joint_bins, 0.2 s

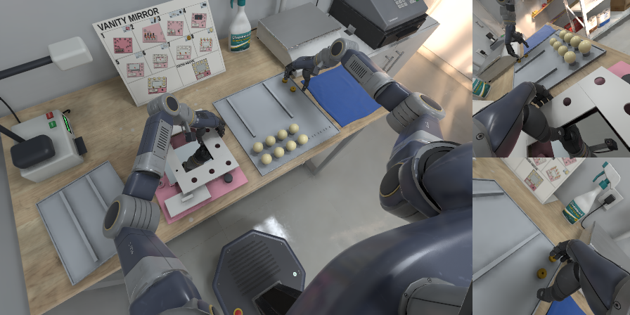R joints 58 71 -81 46 91 -52 -37, 617 -459 935, 0 0 -100, 96 28 0, 75, tips 15 2 124, 21 91 125, 4 92 125, -13 92 121, -27 90 109. L joints 7 60 -59 47 83 -74 -61, 550 -29 919, -9 -1 -100, -1 100 0, 60, tips 15 -9 125, 21 -84 125, 4 -84 125, -13 -85 121, -28 -81 109. Torso joints 656. Base. Camera 153 118 1611, 37 -24 -90, -49 -87 3

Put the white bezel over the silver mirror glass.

128 128 128 128 128 128 128 200 128 128 128 128 128 128 128 128 128 128 128 128 128 128 128 129 129 128 131 127 127 133 119 128 127 128 128 129 128 128 131 128 128 129 128 128 129 128 128 128 128 128
